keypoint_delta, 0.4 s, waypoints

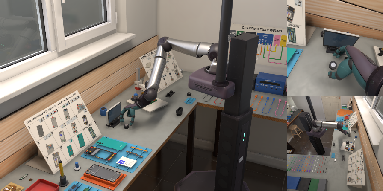R -115 1011 1825, -27 92 -28, -73 0 69, 60, tips 15 9 124, 24 84 125, 6 84 125, -10 41 66, -22 39 60. Base. Camera 1053, 0 42 91, 100 1 0

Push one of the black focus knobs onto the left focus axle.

R500521502479499519522499479t500515500i500484500m500485500r500500499l500500500
